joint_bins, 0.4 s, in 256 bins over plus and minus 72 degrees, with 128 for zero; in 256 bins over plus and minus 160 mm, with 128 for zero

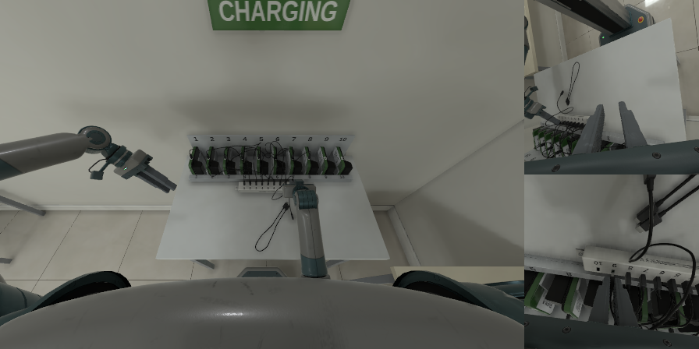R joints -6 -8 -6 112 -12 -62 3, 573 -150 67, 71 0 -70, 0 100 0, 8. L joints 76 73 -101 105 117 -62 15, 457 353 219, -15 -55 -82, 0 83 -55, 28. Torso joints 912. Base. Head 0 56. Camera 125 3 805, 56 0 -83, 0 -100 0

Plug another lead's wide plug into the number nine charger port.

128 128 128 126 128 130 129 0 128 128 128 128 128 128 128 56 128 128 128 128 128 128
